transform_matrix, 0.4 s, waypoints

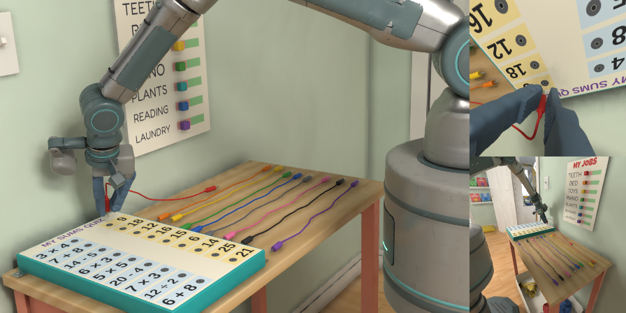R 741 -44 80, 23 -33 -92, 88 48 5, 10. Base. Camera 187 1064 535, 23 -93 -29, -97 -22 -5
matrix: -0.418 0.878 0.233 0.741 0.817 0.476 -0.325 -0.044 -0.396 0.054 -0.917 0.080; gripper: 0.010
base: 0.000 0.000 0.000

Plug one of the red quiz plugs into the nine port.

matrix: -0.421 0.877 0.231 0.740 0.819 0.477 -0.320 -0.043 -0.391 0.055 -0.919 0.065; gripper: 0.000
base: 0.001 0.000 0.000
